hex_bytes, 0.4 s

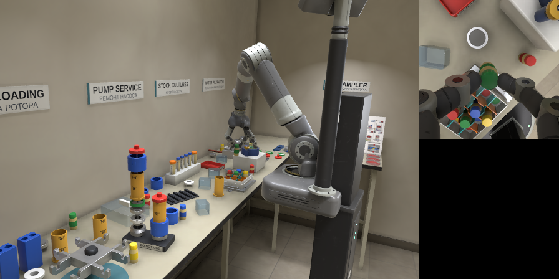R 162 406 1725, -1 97 22, 97 -4 23, 19, tips 0 -22 175, 30 94 176, 0 20 178, -30 96 176. Base. Camera 595, 1 22 98, 100 -3 0

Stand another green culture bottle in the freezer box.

409601917832809705F9F800800800800800800800800800800800800800800800
